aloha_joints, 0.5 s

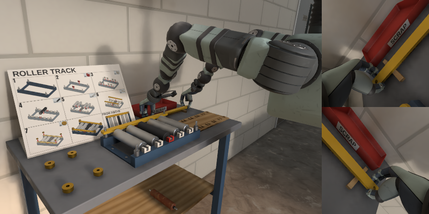R joints 108 20 35 76 27 6 -27, 648 -198 20, -1 0 -100, 100 -1 -1, 18, tips 13 24 104, 20 54 105, 6 54 105, -8 34 52. L joints 106 3 35 70 31 4 -15, 650 86 19, -1 0 -100, -100 1 1, 18, tips 12 -23 104, 20 -53 105, 5 -53 105, -8 -34 53. Torso joints 712. Base. Camera -80 742 375, 67 -68 -29, -71 -71 2
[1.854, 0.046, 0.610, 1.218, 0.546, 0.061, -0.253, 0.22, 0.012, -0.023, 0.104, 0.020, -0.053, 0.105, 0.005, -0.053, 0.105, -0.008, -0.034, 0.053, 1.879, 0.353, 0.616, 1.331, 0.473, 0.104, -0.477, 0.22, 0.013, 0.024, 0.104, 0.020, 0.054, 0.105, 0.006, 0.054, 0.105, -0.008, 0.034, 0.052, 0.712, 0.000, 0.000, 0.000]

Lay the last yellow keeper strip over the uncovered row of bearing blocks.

[1.884, 0.068, 0.652, 1.234, 0.585, 0.052, -0.277, 0.04, 0.016, -0.054, 0.090, 0.017, -0.036, 0.098, 0.004, -0.037, 0.098, -0.008, -0.034, 0.049, 1.922, 0.360, 0.620, 1.357, 0.496, 0.088, -0.471, 0.04, 0.017, 0.053, 0.091, 0.017, 0.037, 0.099, 0.004, 0.039, 0.098, -0.008, 0.034, 0.049, 0.713, 0.000, 0.000, 0.000]
